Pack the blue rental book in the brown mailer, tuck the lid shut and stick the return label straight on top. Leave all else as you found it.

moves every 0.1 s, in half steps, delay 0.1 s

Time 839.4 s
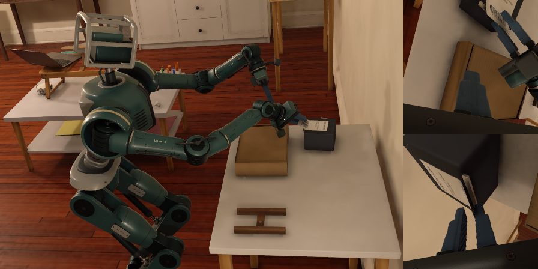C530 R573743677573556540434572521004e471724614 L544731699529583452493451413000e477728759

hold
hold
hold
hold
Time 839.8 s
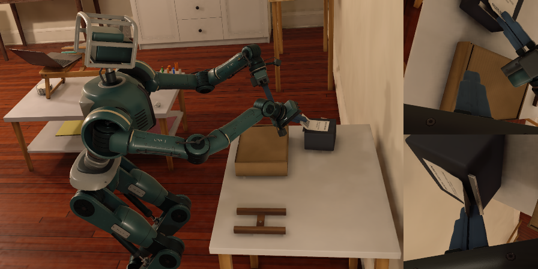C530 R573743676573556540434572521000e471723614 L545731699528583452493451413000e477728759

hold
hold
hold
R496484502
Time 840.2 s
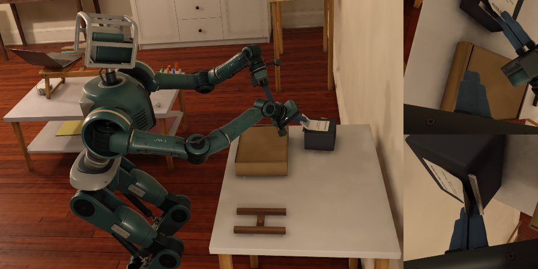C530 R573742676573556540434572521000e471723614 L545731699528583452493451413000e477728759

R488466503
R480444504
R472434504500500498500e502476474
R449446490498496494500e492494443
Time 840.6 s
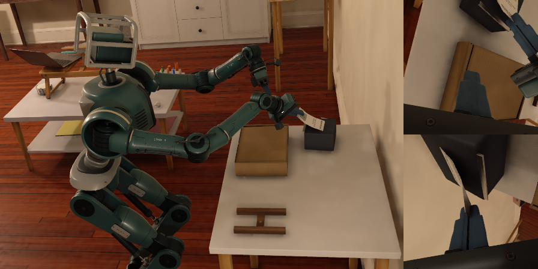C530 R569731677574555540434573521000e471720610 L545731699528583452493451413000e477728759

R422466474497492490500e479518414 L500500496
R409488461497490486500e466534401 L501502482
R403502456495490482500e456538400 L503504468
R407510459495490484500e449536410 L504504450
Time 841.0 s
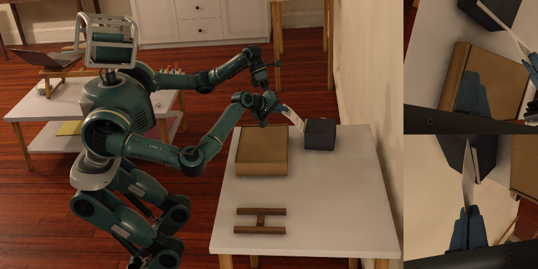C530 R550727670577548543442580515000e464725590 L545731696528583452493451413000e478728757

R413512461497490486500e448532422 L505506438500498500500
R417512461497490486500e444530427 L507508436
R421514464497490486500e443524435 L507508440
R438512473497492488500e452514448 L504504452
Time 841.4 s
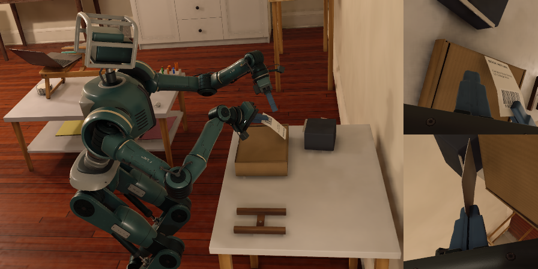C530 R532729661578540548450586509000e452732574 L546733682529583452494451413000e481727748

R457510481499496492500 L503502468
R479506492498498496500 L501502486
hold
hold
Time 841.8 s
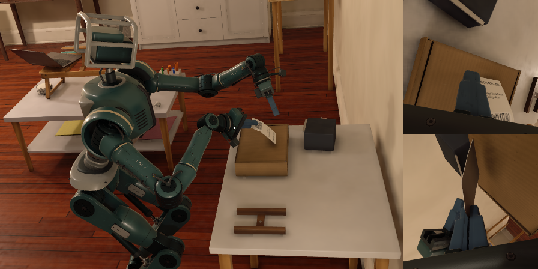C530 R526731659579537549454589507000e448733569 L547733678529583452494451413000e481726745

L500500500
R502504498 L498502496
R506518498502500506500 L496510478
R508534499501500510500 L491520457
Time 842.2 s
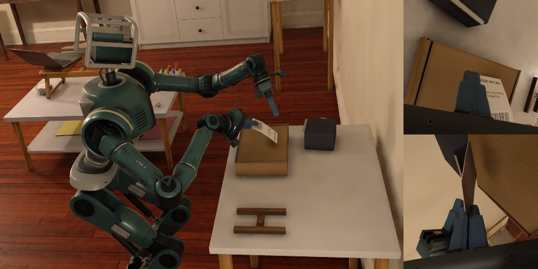C530 R526732659578539549452588507000e448733569 L546734676529583452494451413000e481727744

R494544504501498508500 L489528441
R478546504502498506500 L485532431500498500500
R476540504502500504500e484516495 L485532433
R482536503 L488532445
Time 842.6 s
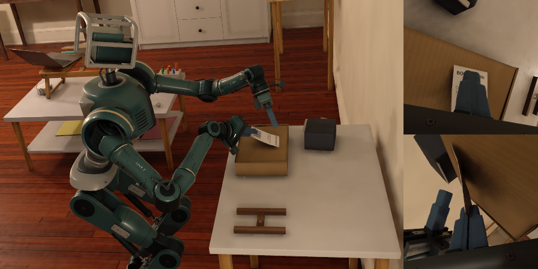C530 R523742659576542550448585508000e445737569 L543741662529583452495451413000e481729736

R488532501 L493534465
R492526499e486524503 L495536482
R496514502 L498532494
R498504502500500500513 L498528496
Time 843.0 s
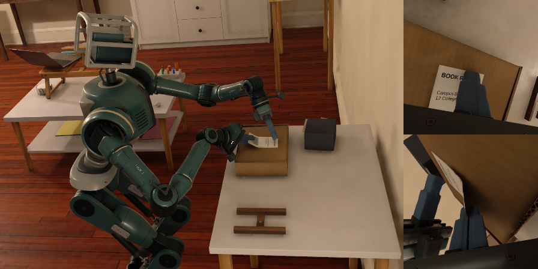C530 R522747660576542550448585508000e442742569 L542748656529583452495451413000e480733733

L500518498
hold
hold
hold
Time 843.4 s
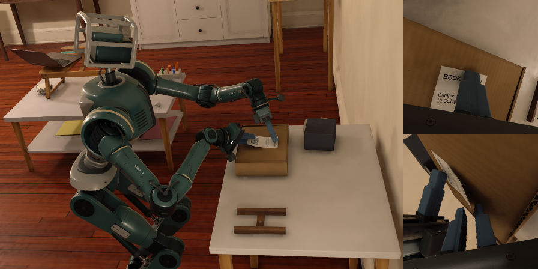C530 R521747660576542550448585508013e442742570 L542749656530582452494451413000e480733733

hold
R487494491e490506495
R474484480500500502506e479508486 L500510498
R468472467e474494474 L498496498
R469466457500500500513 L492484499
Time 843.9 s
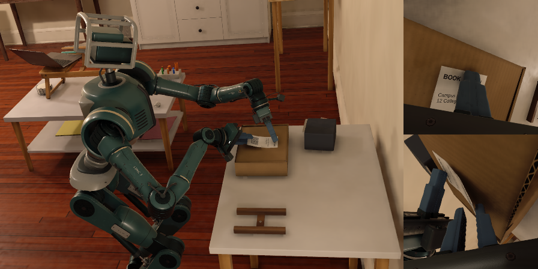C530 R517744657576542550448585508019e438742566 L542749656530582452495451413000e480733733

R471458438 L474480502
R472452424500500500517 L459486507
R473452416e433436435 L461504507
R475454416500500500515e427426438 L471514506
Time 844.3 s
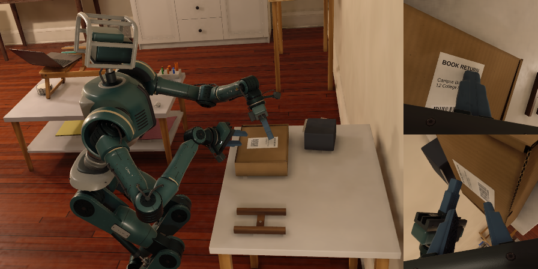C530 R511735642576542549448585508045e427731553 L536746657529583452495451413000e479735737

R476454420e426432450 L484522503
R478458428500500500507 L494524502
R482470444 L498516500
R489480463 L498510502
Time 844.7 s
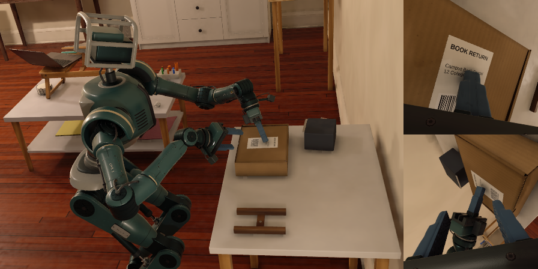C530 R505725625576542549448585508060e411718545 L533749657530582452494451413000e478737738

R497492482 L496498502e500502494
L492484501
L476482504
L461486507
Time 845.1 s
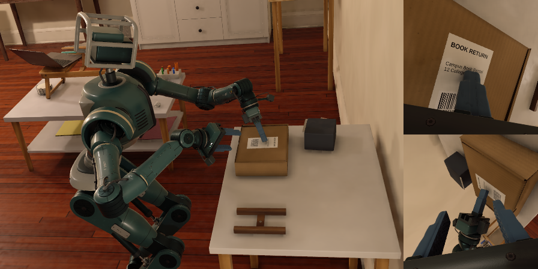C530 R504724622576542549448585508060e409717544 L531747658529583452495451413000e478737738

L461502507
L472514504
R500500500 L484522501
L492524501
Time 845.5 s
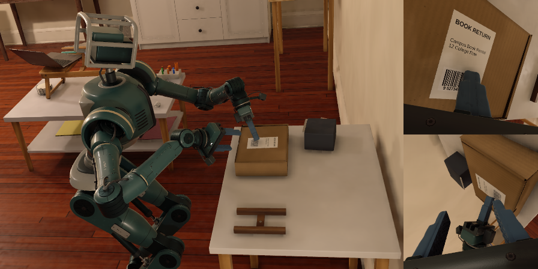C530 R504724622576542549448585508060e409717544 L524748659529583452495451413000e476741741

hold
L498512500
hold
hold
L498494500
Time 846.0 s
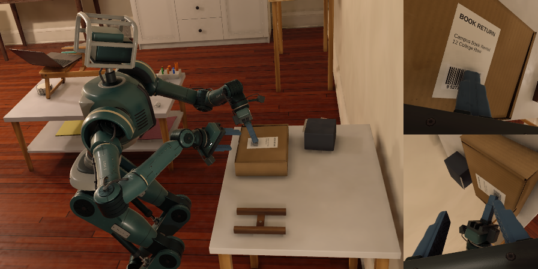C530 R504724622576542549448585508060e409717544 L524749659530582451494451413000e476741742

L498474502502500502510
L497454512498500500508
L494446528496498498518
L492452546494496496500
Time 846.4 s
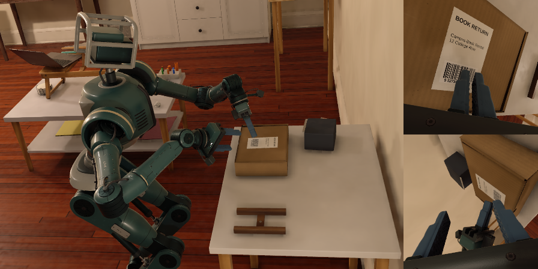C530 R504724622576542549448585508060e409717544 L523741662531582451495450414006e477738743

L489460559491496493524
L489466565489496493500
L489466567489496493519e478512554
L489464567489496493500
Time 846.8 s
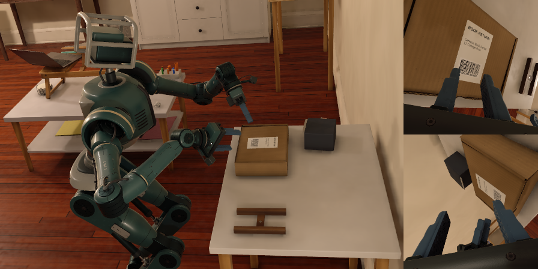C530 R504724622576542549448585508060e409717544 L520733676537576446495444417039e473740756

L487464565489496493516
L487466565491496493500
L489468563490496495508
L492474550492496495500
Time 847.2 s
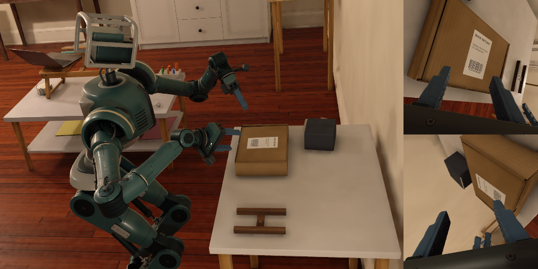C530 R504724622576542549448585508060e409717544 L517725690542569441494437422060e468740768

L493482534494498496500
L497492516
hold
L502500500
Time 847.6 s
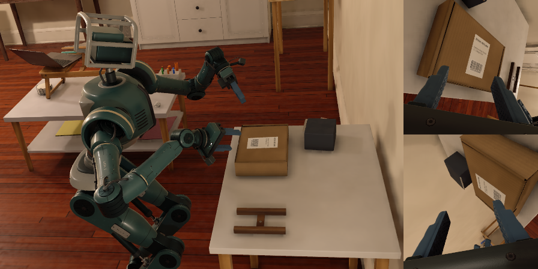C530 R504724622576542549448585508060e409717544 L516723695544567440493436424060e465741771

hold
hold
hold
hold
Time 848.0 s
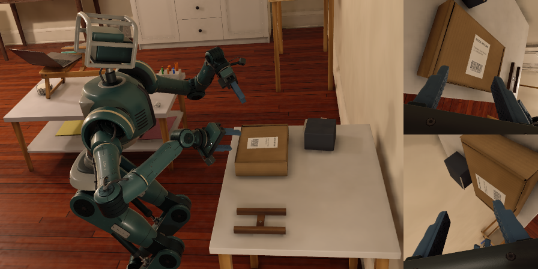C530 R504724622576542549448585508060e409717544 L516722695544567440494436424060e465740771

hold
hold
hold
hold
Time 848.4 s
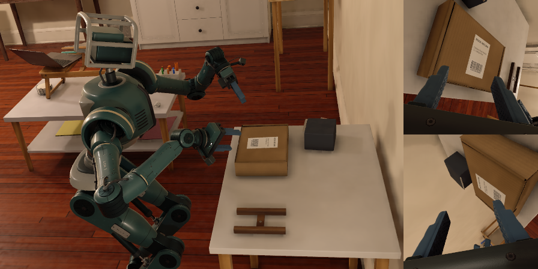C530 R504724622576542549448585508060e409717544 L516722695544567440494436424060e465740771

done
